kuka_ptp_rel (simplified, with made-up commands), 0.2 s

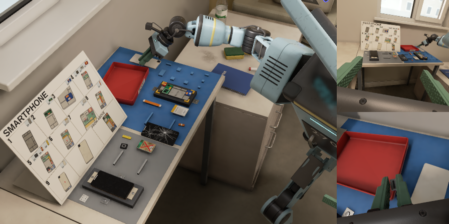R joints -27 46 77 87 -96 54 -20, 218 -824 59, 62 -35 -70, -50 -87 0, 13. L joints 54 29 -2 135 -81 68 -29, 411 107 252, 17 -98 -7, -98 -16 -9, 110. Torso joints 315. Base. Camera 986 257 1081, -45 -54 -71, -76 65 -1

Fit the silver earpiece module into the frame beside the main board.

R: PTP_REL {A1 0.46, A2 -1.19, A3 0.65, A4 0.79, A5 5.75, A6 3.49, A7 -9.60}
R: GRIP(11.7)
